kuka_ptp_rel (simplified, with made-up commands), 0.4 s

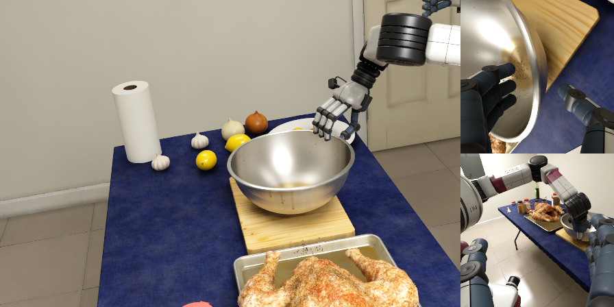R joints 143 53 36 106 26 -65 -23, 486 -123 380, -20 98 -7, 98 20 0, 126, tips 0 -75 145, 23 74 147, 0 74 147, -23 74 147. L joints 118 31 58 98 71 87 -44, 639 285 148, 29 53 -80, -27 -76 -60, 53, tips 0 36 145, 23 -36 147, 0 -35 146, -23 -35 146. Torso joints 162. Camera -106 1523 858, 59 -67 -45, -78 -61 -13

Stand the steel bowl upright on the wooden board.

L: PTP_REL {A1 6.58, A2 -1.72, A3 3.36, A4 1.51, A5 6.69, A6 5.61, A7 -1.33}
L: GRIP(104.7)
L: SET_thumb({thumb_x 0.0, thumb_y 21.9, thumb_z 0.1})
L: SET_index({index_x 0.0, index_y -17.4, index_z 0.1})
L: SET_middle({middle_x 0.0, middle_y -20.3, middle_z 0.1})
L: SET_ring({ring_x 0.0, ring_y -21.1, ring_z 0.1})
